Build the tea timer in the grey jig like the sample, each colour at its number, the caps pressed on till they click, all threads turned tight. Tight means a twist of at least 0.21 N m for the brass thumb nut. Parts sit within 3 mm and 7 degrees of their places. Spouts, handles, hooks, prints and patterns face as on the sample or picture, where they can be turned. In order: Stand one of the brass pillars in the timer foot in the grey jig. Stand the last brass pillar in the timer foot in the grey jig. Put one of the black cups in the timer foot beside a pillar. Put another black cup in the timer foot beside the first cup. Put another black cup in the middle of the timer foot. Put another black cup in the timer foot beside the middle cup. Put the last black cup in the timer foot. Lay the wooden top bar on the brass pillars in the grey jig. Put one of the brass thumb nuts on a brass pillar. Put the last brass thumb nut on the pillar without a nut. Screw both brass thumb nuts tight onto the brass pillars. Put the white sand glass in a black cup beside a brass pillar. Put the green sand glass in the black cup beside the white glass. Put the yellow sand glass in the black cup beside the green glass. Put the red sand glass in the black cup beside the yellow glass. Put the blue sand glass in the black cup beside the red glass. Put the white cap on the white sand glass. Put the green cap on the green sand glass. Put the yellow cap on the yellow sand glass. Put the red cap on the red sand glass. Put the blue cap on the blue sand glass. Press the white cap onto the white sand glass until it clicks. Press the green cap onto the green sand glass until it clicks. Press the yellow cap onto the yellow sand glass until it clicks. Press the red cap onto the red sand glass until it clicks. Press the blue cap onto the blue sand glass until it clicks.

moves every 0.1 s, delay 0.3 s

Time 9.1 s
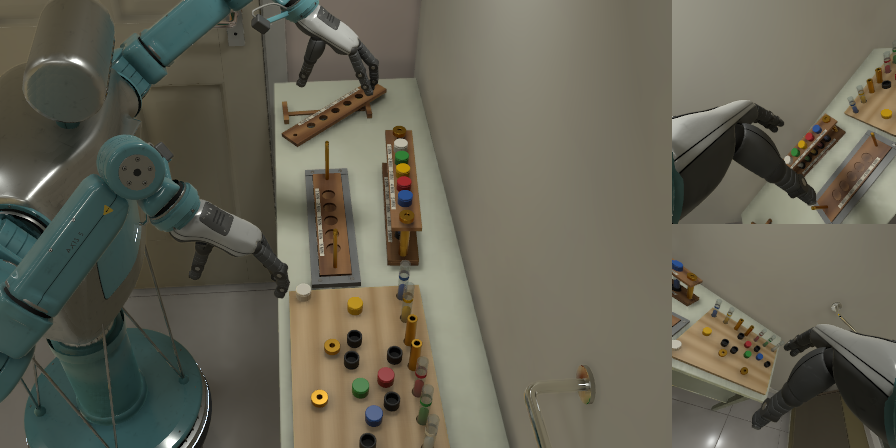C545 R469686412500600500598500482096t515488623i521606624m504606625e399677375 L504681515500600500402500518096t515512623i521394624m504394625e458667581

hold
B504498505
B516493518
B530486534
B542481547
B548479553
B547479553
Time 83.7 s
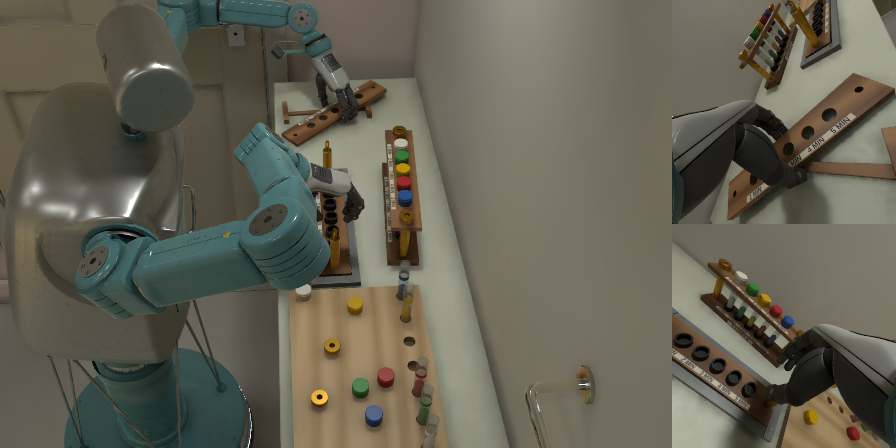C545 R502732489507599509599492509036t515521624i521572626m504572626e486672413 L505760602507600501434503575057t515488625i521416625m504416625e418708625

R500508448497485501500e470527439 Lt501486498i500507499m500504499
R500516450496485501500e467531443 Lt502472495i500514498m500507498
R500522451496486501500 L500498500t502467493i500518497m500509498
R500526453497486501500 L500485497500499500500t502472494i499517497
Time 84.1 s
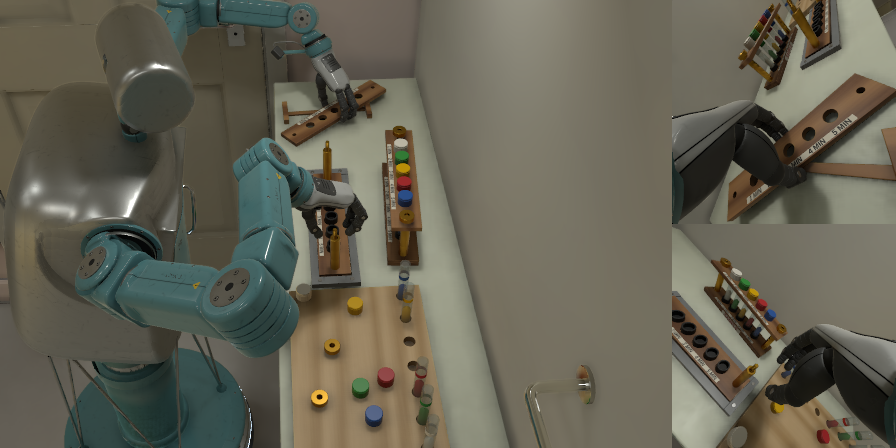C545 R502726470504600506596494528037t515521624i521573626m504573626e476674389 L505760602507600501434503575054t515489624i521420625m504420626e418708625

R500528454497487501500 L500470491500498500500t502474495m500510498
R500530455497487501500 L500462479500494500500t502477496i499515498m500509498
R500531459498488501500 L499460468499491501500t501480497i500513499m500508499
R500529470498491501500 L499461462499489501500t501483498i500511499m500507499
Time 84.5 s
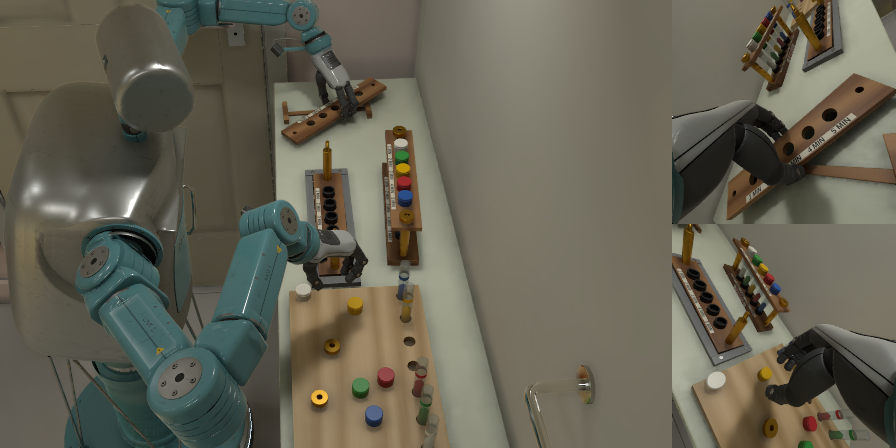C545 R502736449502600503588497548037t515521624i521573626m504573626e461689368 L505756601507600501433503574050t515485624i521420625m504420625e417708625

R500525482499495500500 L499463459499488501500t501485498i500510499m500506499
R501516492499498500500 L499466457499487501500t501486498i500509499
L499470454499486501500t501487498i500508499m500505499e519488498
Re502496501 L499476451498486501500e525484496
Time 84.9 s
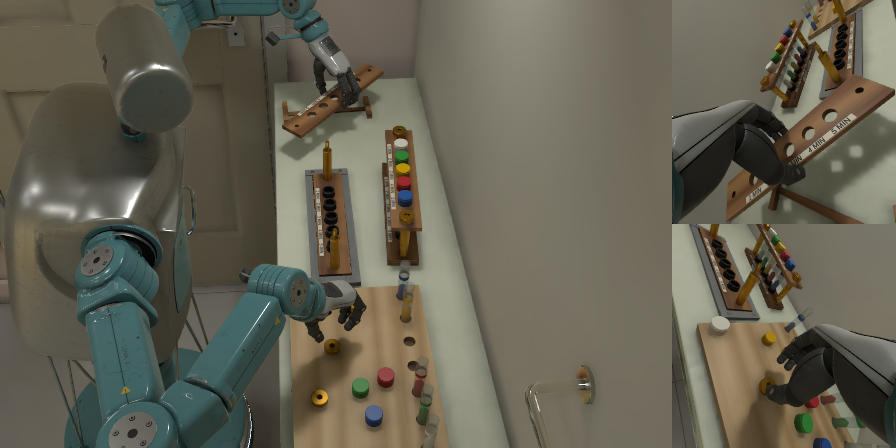C545 R501748434501600500580499560037t515521624i521573626m504573626e445702358 L505739587506600502424503565051t515486624i521420625m504420625e418706625

L499482448498485501500e532483494
L499490446498484501500t500485498i500509499e538483489
L499496445499484501500t500484498i500510499m500506499e542479483
L498498445499484501500
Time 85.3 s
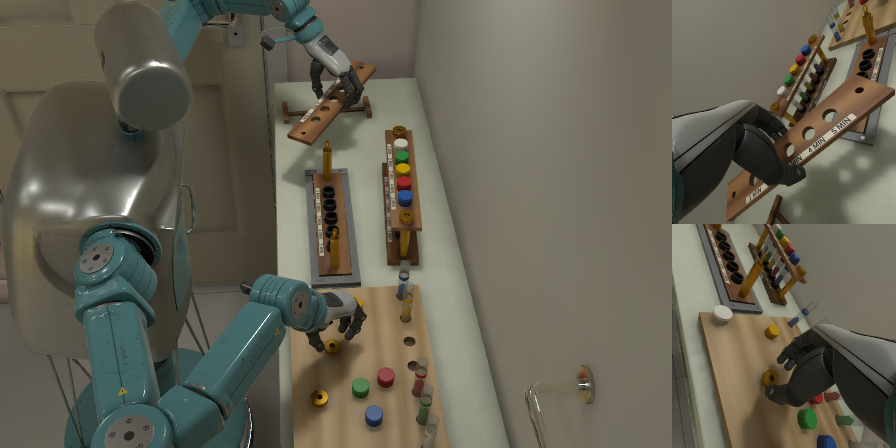C545 R502751433501600500579500561037t515521624i521573626m504573626e443703357 L504728567504600501413503548052t515486624i521420625m504420625e426701624

L498499445498484501500
L499500444498484501500t501484498
L499500444499484501500
L499500445499484501500e547472445
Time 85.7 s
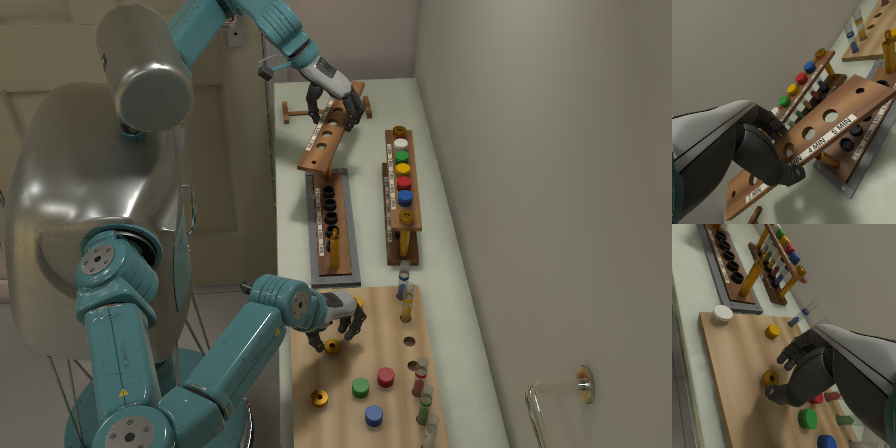C545 R502751433501600500579500561037t515521624i521573626m504573626e443704357 L503726544502600502404502527051t515486624i521420625m504420625e444693617

L499501448499484501500e539474443
L499508460499488500500
L499513475499493500500
L499510490
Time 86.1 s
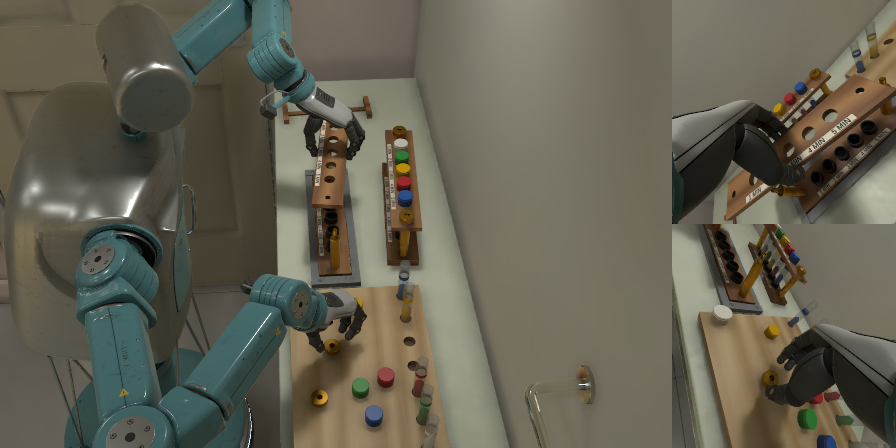C545 R502751433501600500579500561037t515521624i521573626m504573626e443704357 L502726521501600501400501504051t515486624i521420625m504420625e466682598

L500504498
hold
L500500500500500500500
hold
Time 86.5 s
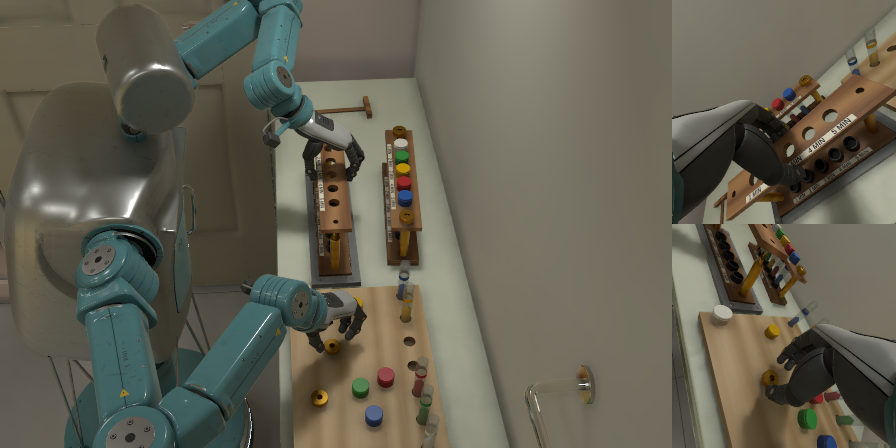C545 R502751433501600500579500561037t515521624i521573626m504573626e443704357 L502730512500600500400500494051t515486624i521420625m504420625e474679584

hold
L499502500
L499506501499500500500
L499508501
L500507501
L500508500
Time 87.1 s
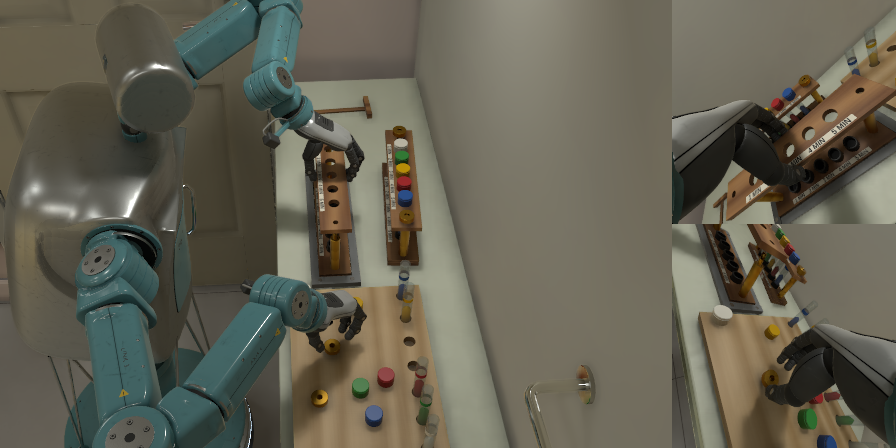C545 R502751433501600500579500561037t515521624i521573626m504573626e443704357 L502730512501600500400501495051t515486624i521420625m504420625e474679584

L500510500
L500512500
L499512500
L500507500
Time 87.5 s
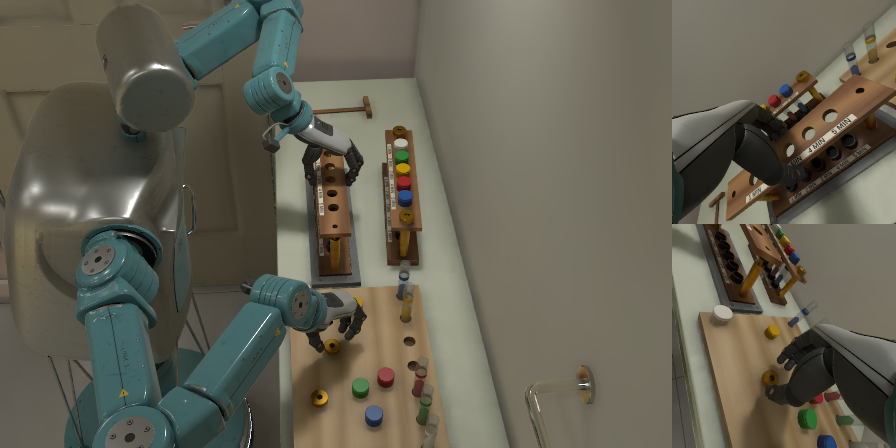C545 R502751433501600500579500561037t515521624i521573626m504573626e443704357 L502734512500600499400500494051t515486624i521420625m504420625e475681584

L500502500
hold
hold
R499505500 Lt501492499i500505499m500503499
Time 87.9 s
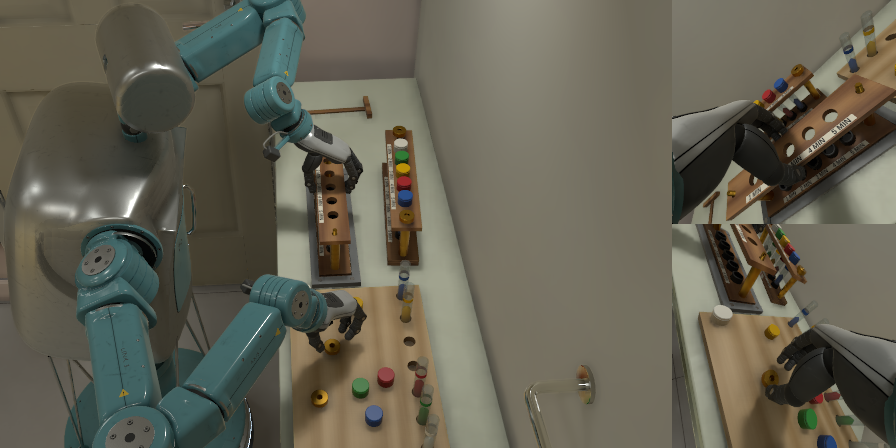C545 R502751433501600500579500561037t515521624i521573626m504573626e443704357 L502738512500600499400500495051t515486624i521420625m504420625e476683584

R499510499t500503501i500496500m500496500 Lt499500500i500501500m500501500
R499513499500499501500t500508501i500494500m500494500 Lt500501500i500499500m500499500
R500512500t500505500i500494500 Lt500501500i500498500m500498500
R500507501t500506500i500494500m500494500 Lt500502500i500498500m500497500
Rt500503499i500498499m500499499 L500498500t500502500i500497500m500497500
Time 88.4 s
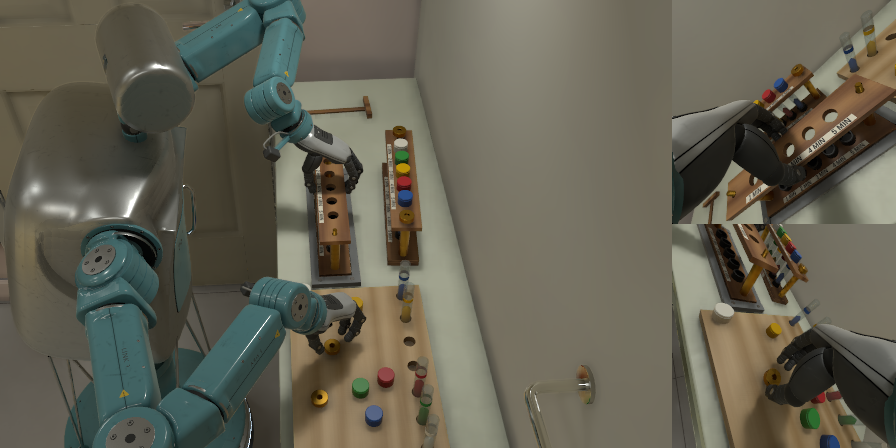C545 R501753433501600500579500561036t515521624i521572626m504572626e443704357 L502738512500600499400500495053t515487624i521420625m504420625e476683584

Rt501507498i499496499m500498499 L500487502t500505500i500495500m500496500
Rt501513497i499493498m501497499 L501475507500501500500i500496500
Rt502516495i499490497m501495498 L502469520500505500500t500503500e480491524
R500497500 L503471533500509500500e470496538
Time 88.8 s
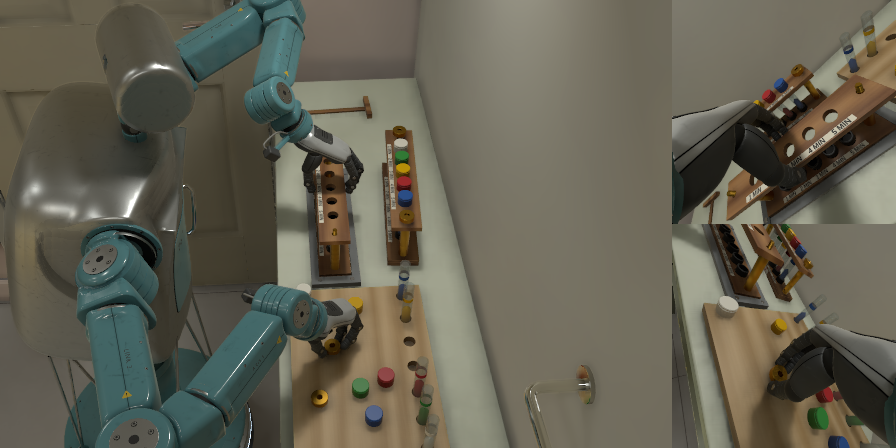C545 R501756433500600500579500562024t515527625i521566626m504565626e443705357 L502738512501600499400500495057t515489624i521418625m504417625e476683584

R500486504500501500500i500489497m500494498 L504472541500512500500
R500474510t501514496 L504473543500512500500
R500468522500502500500 L504476544501512500500
R499468534500504500500 L505478545501512500500
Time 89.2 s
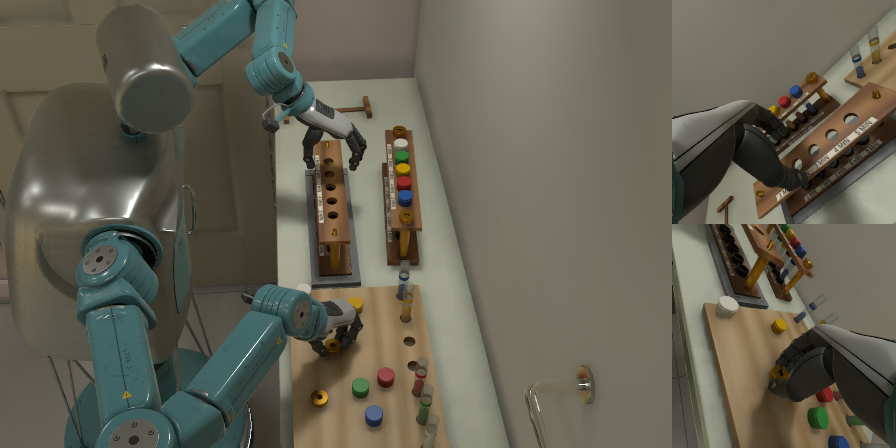C545 R501756433500600500579500562020t515530624i521566625m504565625e443705357 L502727520500600499400500501064t515493624i521414625m504414625e468680594

R499469542500505500500e539467524 L505480546500513501500
R499470544500504500500e540463531 L504483547500513501500
R499472544500504500500e537464535 L505487548501513500500
R499475545500505500500e535467539 L505489549501514500500
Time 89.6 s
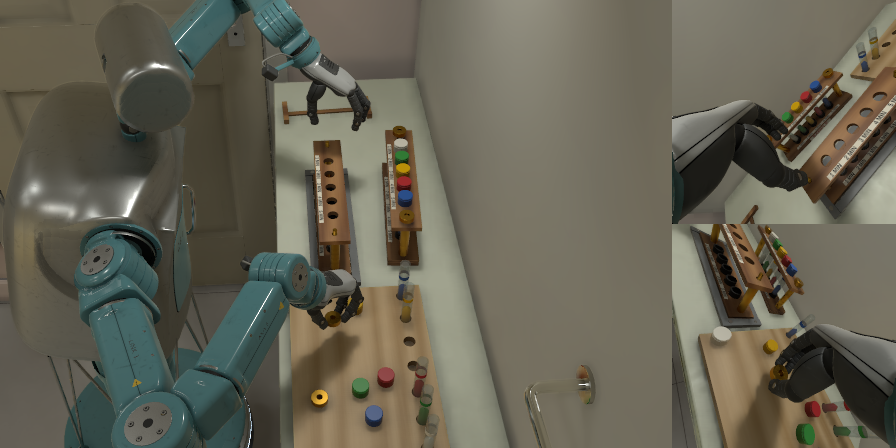C545 R501744442500600500581500559020t515530624i522565625m504565625e452699361 L504716538501600499402501519065t515493624i521414625m504414625e453685610

R499479547500505500500e533469544 L505492549501514500500
R499483550500505500500e530470549 L505495550501514500500
R499487551501505500500e526474551 L505498549501514500500
R499491551501505499500e522478554 L505501547500513500500
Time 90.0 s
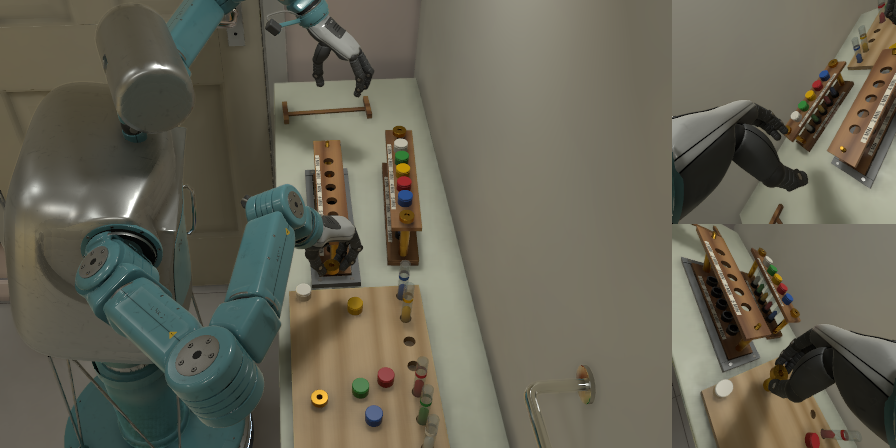C545 R501732460500600500585500553020t515530624i522565625m504565625e468683375 L507710558499600499407500538065t515493624i521414625m504414625e441692618

R499495551500506499500e519482556 L503507535500510500500
R499498552500505500500e514484558 L502512521501506500500
R499500552501505500500 L501509509
R499500552501505500500
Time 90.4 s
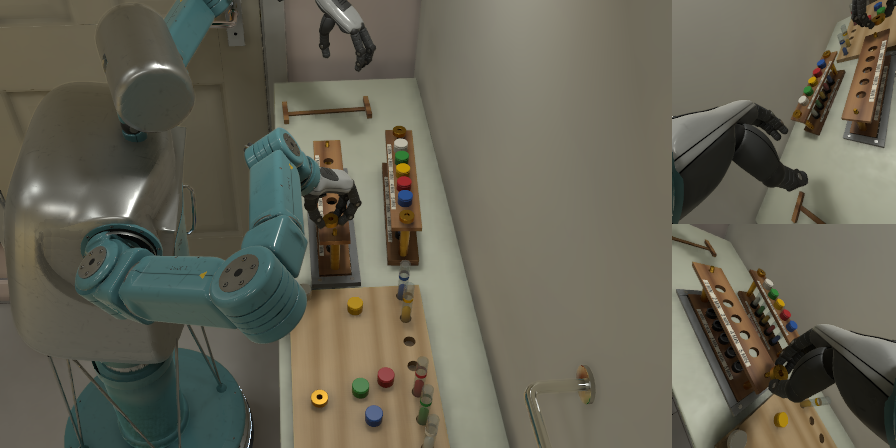C545 R501726482500600500589500547020t514530624i522565625m504565625e480672397 L509708579499600499417500555065t515493624i521414625m504414625e435696621

R499500552500505500500t503515496
R499500552500505499500 L500500500
R499500552501506499500
R498500552501506499500e497511554
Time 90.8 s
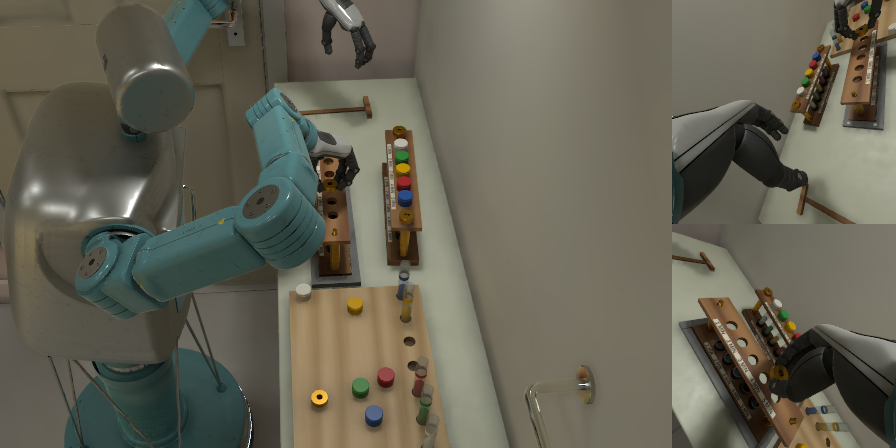C545 R501726504500600500592500539020t514530624i522565625m504565625e485667421 L509712585499600500420499559065t515493624i521414625m504414625e433698622

R498500552501505500500
R499502549500504500500
R500508536500503499500e493517538
R500513521501502499500e499518523
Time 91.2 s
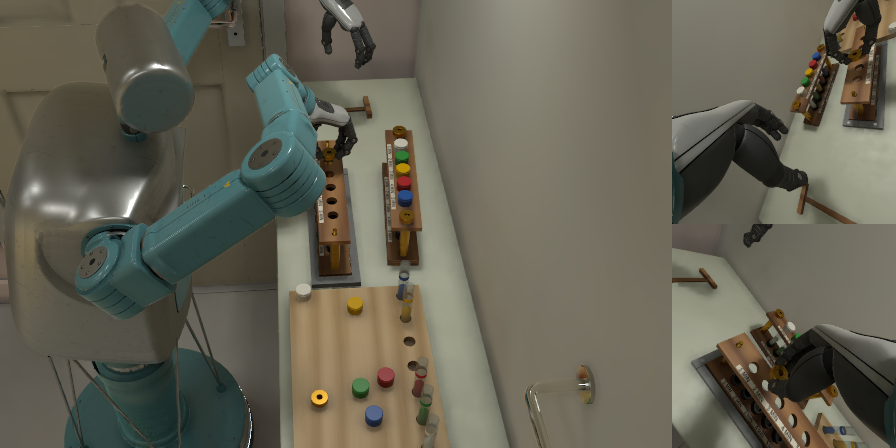C545 R500726526500600500595500531020t515530624i522565625m504565625e484669446 L509712585499600500420499559065t515493624i521414625m504414625e433697622

R500510509e502512508
Rt501510497i499493498m500496498e501504503
R500500500
hold
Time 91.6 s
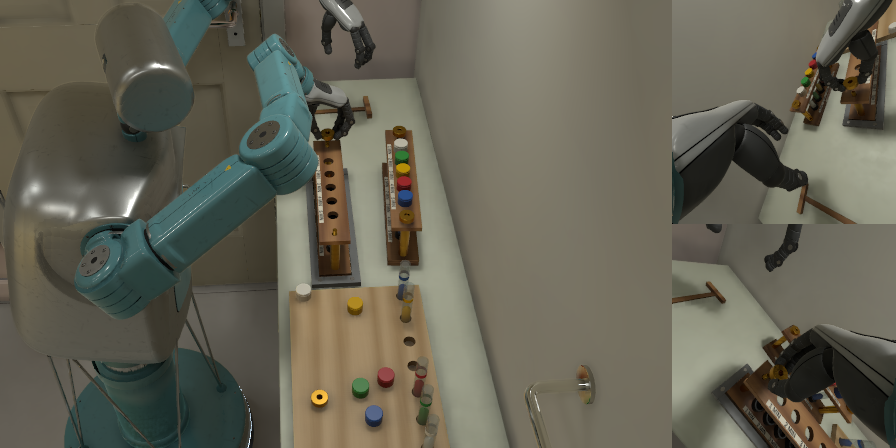C545 R500729542500600500596500527020t515530624i522565625m504565625e482676462 L509712585499600500419499559065t515493624i521414625m504414625e433697622

Rt501510498m500497499
hold
R500500500
R500503500
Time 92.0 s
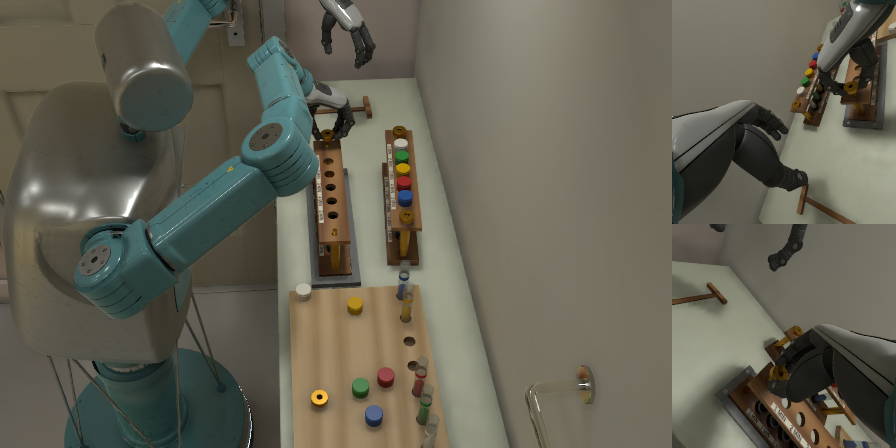C545 R500730543500600500596500527021t515529624i521565625m504564625e482677463 L509712585499600500419499559065t515493624i521414625m504414625e433697622

R500507500
R500509500500500501500
R500508500t501508498i500495499m501498499
Rt500503500i500498500m500499500
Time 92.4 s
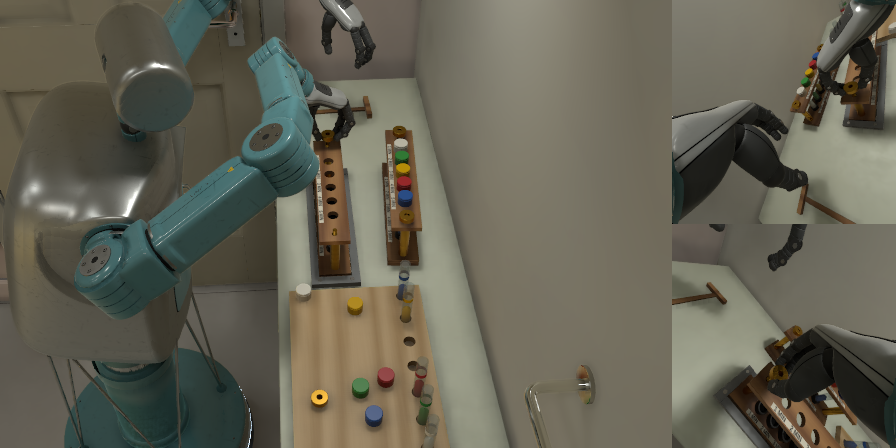C545 R500730543500600500596500526021t515529624i521565625m503564625e482677462 L509712585499600500419499559065t515493624i521414625m504414625e433697622

Rt500499500i500501500m500501500
Rt500499500i500501500m500502500
Rt500498500i500502500m500503500
R500501500t500498500i500503500m500503500
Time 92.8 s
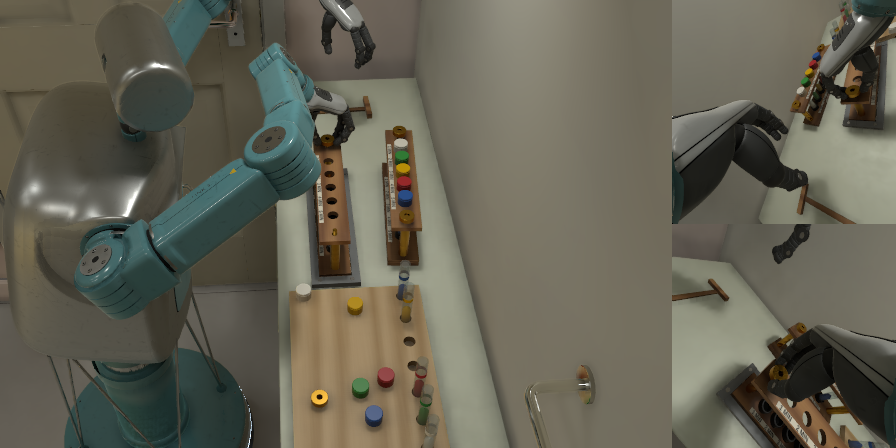C545 R500733543499600500596501526022t515528625i522566625m504564625e483679463 L509712585499600500419499559065t515493624i521414625m504414625e433697622

Rt500495500i500505500m500505500
Ri500503500
hold
Rt500499500m500501501
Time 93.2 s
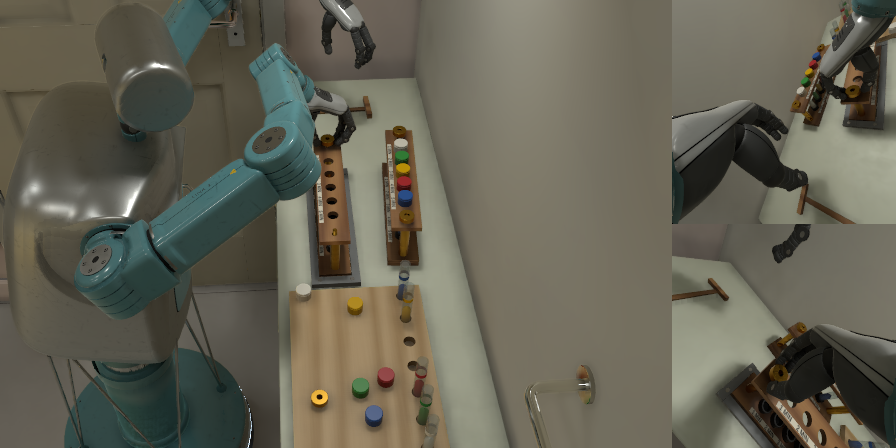C545 R500733543499600500596501526027t515526625i522568625m504567625e483679463 L509712585499600500419499559065t515493624i521414625m504414625e433697622

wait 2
R500485498500501500500
R500472493500503500500t500499500i499502500m500502500
R500473477500508500500
R499483460500513500500
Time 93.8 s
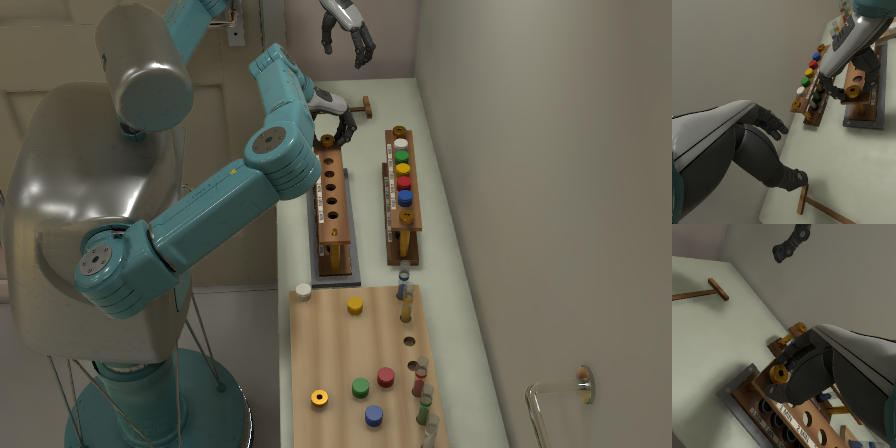C545 R500733543499600500596501526034t515522625i522571625m504571626e483679463 L509712585499600500419499559065t515493624i521414625m504414625e433697622

R499491450500517500500e505485469
R499497447499518500500e504486467
R499499447499519500500e503488467
R499500446499519500500 L500500500
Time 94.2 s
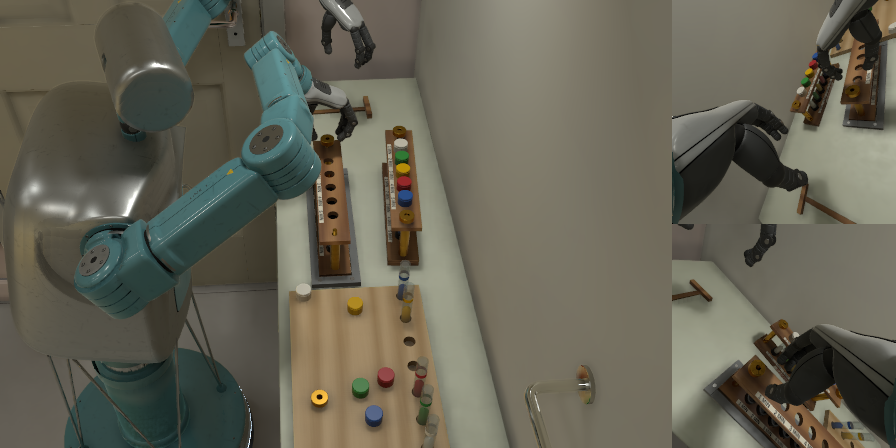C545 R500724534500600501599500516036t515521625i521573625m504573626e484673456 L509712585499600500420499559065t515493624i521414625m504414625e433697622

R499501446499519500500
R499501446499518501500e497489466
R499502447499518501500e491483465
R499503446499519500500e490485465
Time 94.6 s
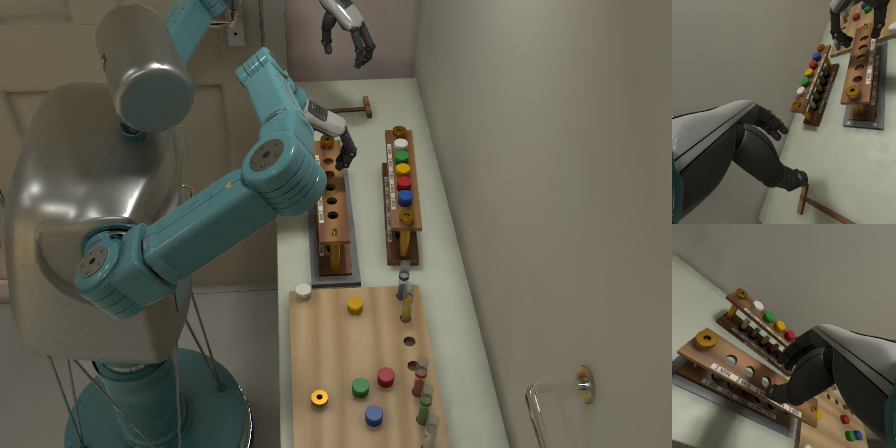C545 R499722511500600501599500489037t515521625i521573625m504573626e485668441 L509712585499600500420499559065t515493624i521414625m504414625e433697622

R499505446499519500500e487485466
R499507447499519501500e488489466
R499509448499518501500e492498467
R499511448499518500500e494503464
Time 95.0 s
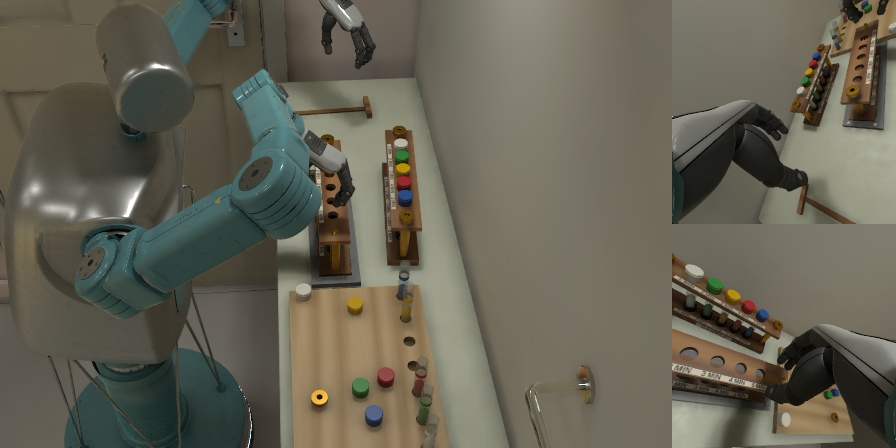C545 R499723489500600501593500463037t515521625i521573625m504573626e482663426 L509712585499600500420499559065t515493624i521414625m504414625e433697622

R499514448499518500500
R499515449499518500500
R499516450499517500500
R499517450500517500500
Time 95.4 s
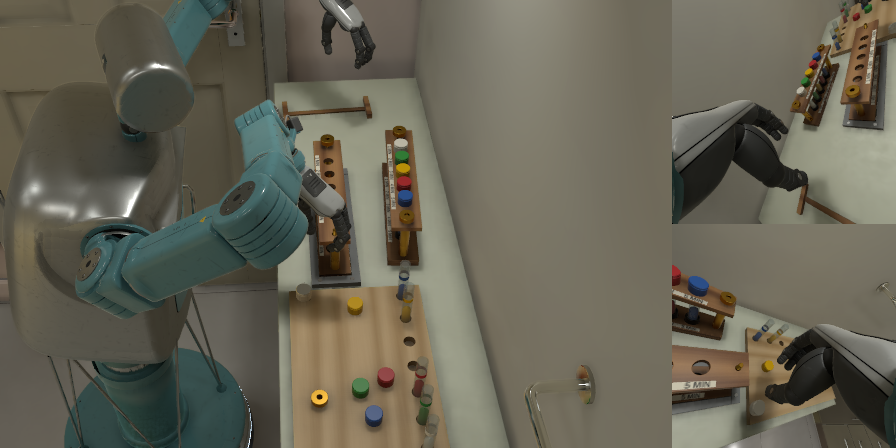C545 R498727467500600500580500440037t515521625i521573625m504573626e478661411 L509712585499600500420499559065t515493624i521414625m504414625e433698622

R499518450500517500500
R499519451499517500500e487516465
R499519451499517500500e485518467
R499518451499517500500e482520464
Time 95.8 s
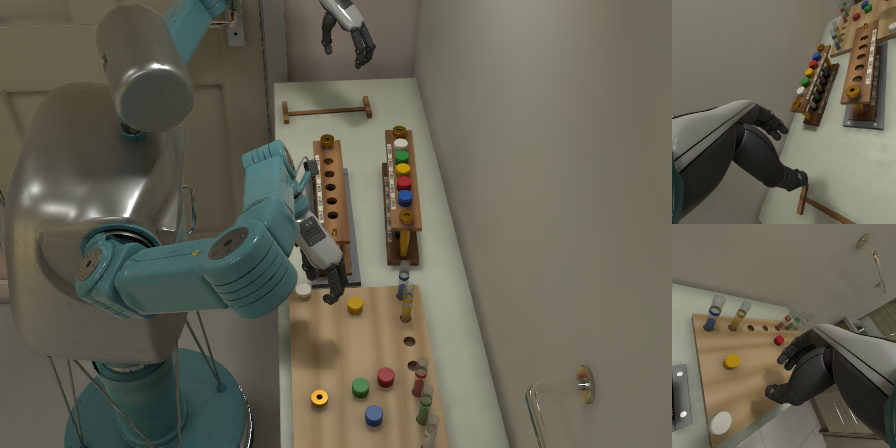C545 R497734445500600500562500422037t515521625i521573625m504573626e475667395 L509712585499600500420499559065t515493624i521414625m504414625e433697622

R499517450500517500500
R499518453499517500500
R499520466499512500500
R500520480499507500500
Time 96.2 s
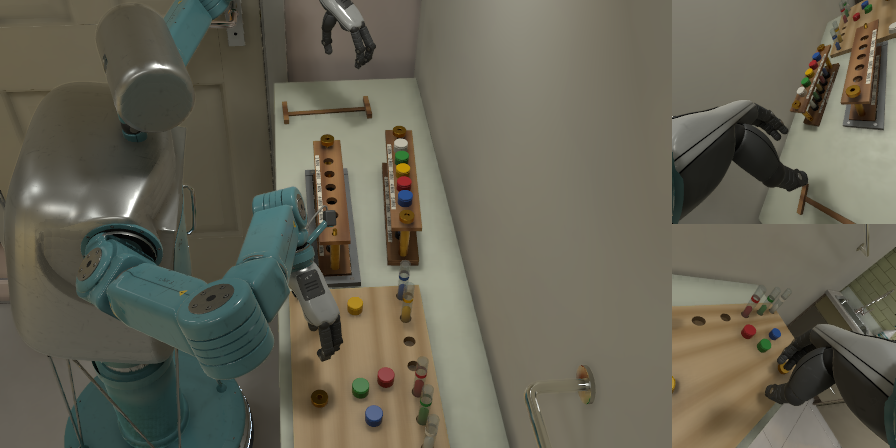C545 R497742424500600500541500409037t515521625i521573625m504573626e468675380 L509712585499600500419499559065t515493624i521414625m504414625e433697622

R500512491
R500504497
hold
hold
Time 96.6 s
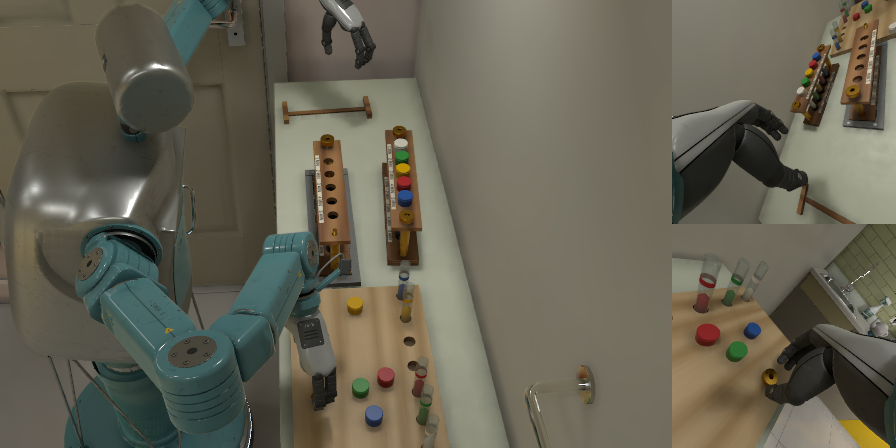C545 R496750409500600500524500403037t515521625i521573625m504573626e462684370 L509712585499600500419499559065t515493624i521414625m504414625e433697622

R501505501 L499487496t501494500i500506500m500506500
R501511501t500504500i500497500m500496500 L498477489t501488500i500511500m500511500
R501513500t500507500i500491500m500494500 L494484473t500488500i500512500m500512500
R500511500i500495500 L491498459t500489500i500510500m500510500
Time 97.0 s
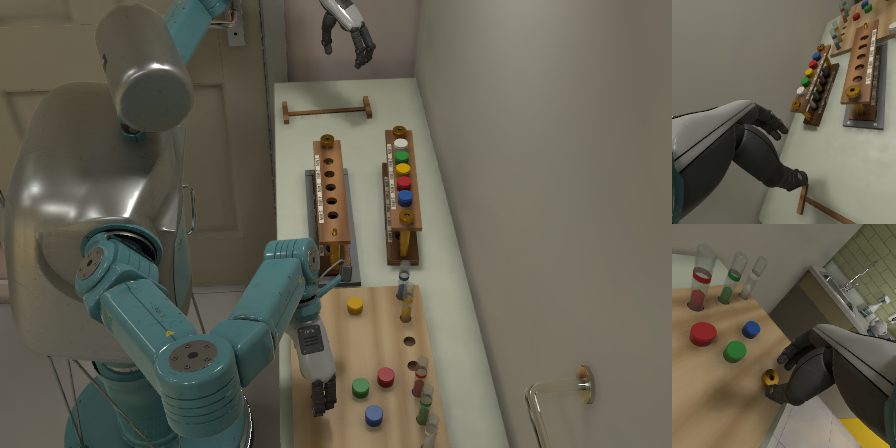C545 R496751408500600500523500403037t515521625i521573625m504573626e462685370 L509711585499600500419499559065t515493624i521414625m504414625e433697622

R500506500t500506500i500494500m500494500 L489509452t500497500i500502500m500501500e504496498
Rt500501500i500498500m500497500 L490515452t500501500i500502500m500502500e505497498
R500501500t501506498i500495499m501498499 L490521454t500498500i500502500m500502500e507497497
Rt501512496i500492497m501498498 L491525456t500495499i500505499m500504499e511500496
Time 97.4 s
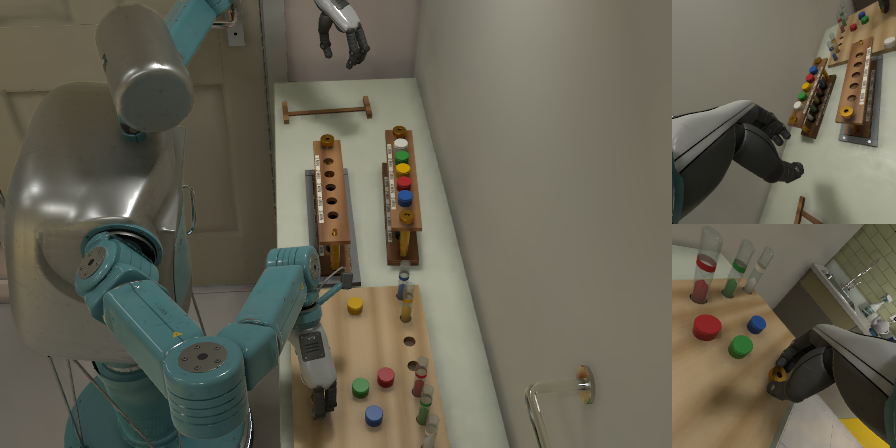C545 R496756408500600500523500403025t515527625i521567626m504568626e464687370 L506707572499600501419499559039t515480624i521427625m504427625e436695620

Rt502516495i500490497m500497498 L491528458t500498500i500502500m500502500e512503497
R500498501 L492531462t500498500i500502500m500501500e513503496
R501486504500498500500i499490497m500495499 L494529473t500494499i500504499m500503499
R501475508500494500500i499489497e495485501 L496525485t500499500i500499500m501500500
